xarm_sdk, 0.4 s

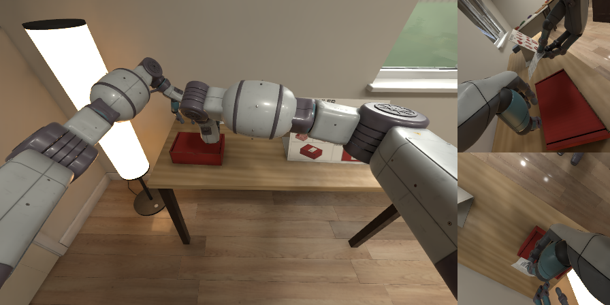R 828 57 995, 93 -5 -36, -36 2 -93, 0, tips 23 46 153, 31 61 153, 7 61 154. L 938 198 948, 5 -1 -100, -9 100 -1, 31, tips 21 -32 153, 30 -83 154, 5 -83 154. Base. Head 0 43. Camera 214 0 1411, 73 0 -68, 0 -100 0
right.set_servo_cartesian([827.7, 57.2, 995.5, -110.8, 0.0, -93.2])
right.set_gripper_position(0)
right.move_thumb(22.5, 45.6, 152.7)
right.move_index(30.9, 61.2, 153.4)
right.move_middle(6.9, 60.9, 153.8)
left.set_servo_cartesian([937.6, 198.0, 948.1, -179.3, 2.9, -174.6])
left.set_gripper_position(218)
left.move_thumb(21.0, -32.3, 152.7)
left.move_index(30.1, -83.1, 154.1)
left.move_middle(5.5, -83.4, 154.3)
base.move(0.0, 0.0, 0.0)
head.move(0.0, 43.0)

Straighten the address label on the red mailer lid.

right.set_servo_cartesian([843.6, 127.7, 935.6, -113.7, 0.3, -93.5])
right.move_thumb(24.2, 58.7, 148.7)
right.move_index(29.5, 51.0, 148.7)
right.move_middle(7.1, 53.5, 150.1)
left.set_servo_cartesian([938.2, 197.0, 948.2, -179.2, 3.2, -174.7])
left.move_thumb(21.1, -32.3, 152.7)
left.move_middle(5.5, -83.4, 154.2)
base.move(0.1, -0.2, 0.0)
head.move(0.0, 43.1)
